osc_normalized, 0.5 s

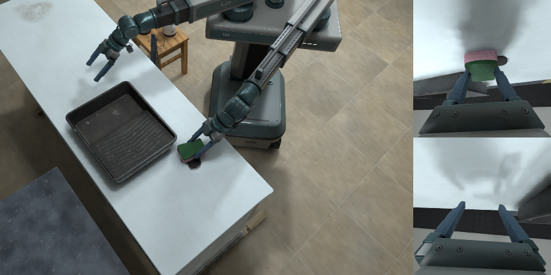R 425 -732 854, 41 -62 -67, 83 55 0, 80. L 714 -291 829, 31 -55 -77, 87 50 -1, 51. Camera 1248 -258 1921, -47 1 -88, -9 99 6

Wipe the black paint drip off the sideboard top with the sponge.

[-0.004, 0.001, 0.002, 0.000, 0.000, 0.000, -1.00, 0.017, -0.042, -0.056, 0.102, 0.052, 0.011, -0.22]
